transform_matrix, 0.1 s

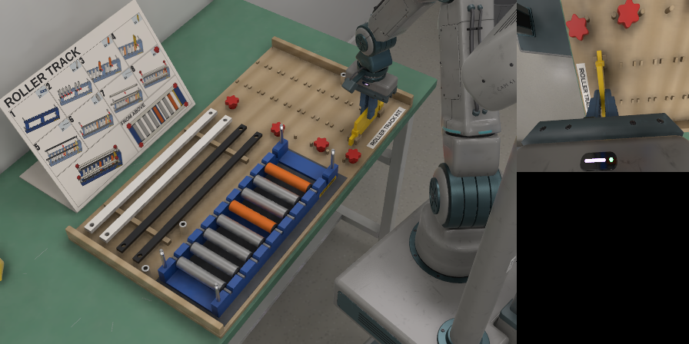R 450 -200 882, 0 0 -100, 98 19 0, 7. Base. Camera -303 790 2088, 50 -42 -76, -68 -73 -4
matrix: -0.195 0.981 -0.003 0.450 0.981 0.195 0.001 -0.200 0.001 -0.002 -1.000 0.882; gripper: 0.007
base: 0.000 0.000 0.000

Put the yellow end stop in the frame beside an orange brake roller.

matrix: -0.194 0.981 -0.001 0.450 0.981 0.194 0.001 -0.199 0.001 -0.001 -1.000 0.891; gripper: 0.000
